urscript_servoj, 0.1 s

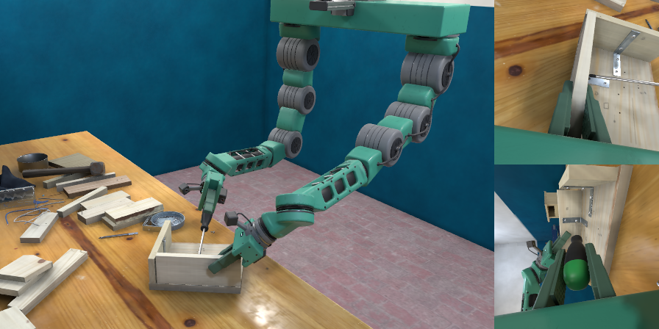R joints -5 -2 11 89 73 -48 -155, 613 -47 81, 74 64 -22, 1 -33 -94, 27. L joints 2 35 32 20 64 -70 133, 749 117 61, 50 -58 -64, -76 -65 0, 14. Torso joints 255. Base. Camera 1410 844 692, -68 -64 -36, -69 73 2
servoj([-0.0807, -0.0283, 0.1873, 1.5465, 1.2771, -0.8397, -2.6981]) # right
rq_move(189) # right
servoj([0.0355, 0.6093, 0.5561, 0.3491, 1.1100, -1.2149, 2.3250]) # left
rq_move(221) # left
set_torso([0.255])
set_base([0.000, 0.000, 0.0000])

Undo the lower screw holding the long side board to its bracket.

servoj([-0.0876, -0.0173, 0.1841, 1.5369, 1.2751, -0.8264, -2.7180]) # right
rq_move(252) # right
servoj([0.0338, 0.6140, 0.5523, 0.3466, 1.1215, -1.2285, 2.3150]) # left
rq_move(255) # left
set_base([0.000, 0.000, -0.0002])
